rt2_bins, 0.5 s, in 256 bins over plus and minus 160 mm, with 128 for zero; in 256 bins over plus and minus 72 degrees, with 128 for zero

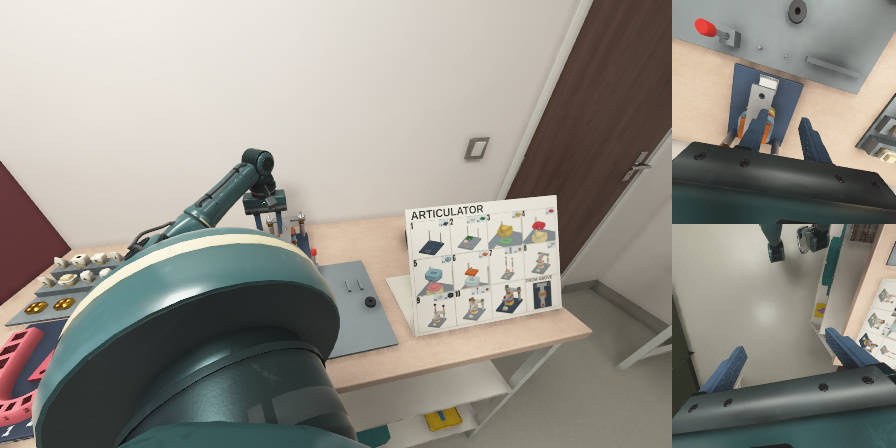R 389 -148 372, 0 0 -100, 0 100 0, 110. L 186 661 134, 0 1 -100, -96 26 0, 43. Base. Head 60 32. Camera 74 77 512, 42 73 -53, 86 -50 0

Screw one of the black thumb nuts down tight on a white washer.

0 128 128 128 128 128 128 0 112 46 93 128 128 133 154 128 128 128 128 128
